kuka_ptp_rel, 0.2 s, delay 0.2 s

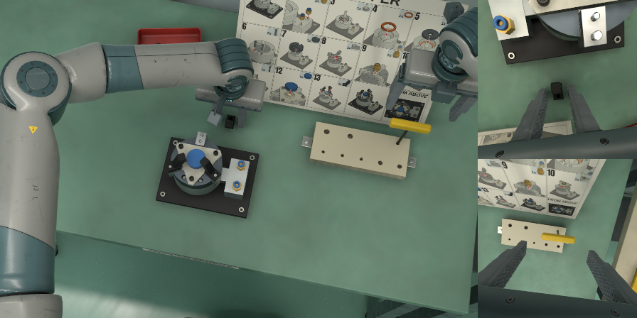R joints 109 48 -106 95 -78 87 49, 636 -322 212, 0 0 -100, -7 -100 0, 105. L joints 93 14 -111 84 95 -70 64, 645 32 24, 0 0 -100, 7 100 0, 36. Torso joints 678. Base. Camera 119 -40 1328, 32 3 -95, 13 -99 1

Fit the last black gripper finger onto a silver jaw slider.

; hold
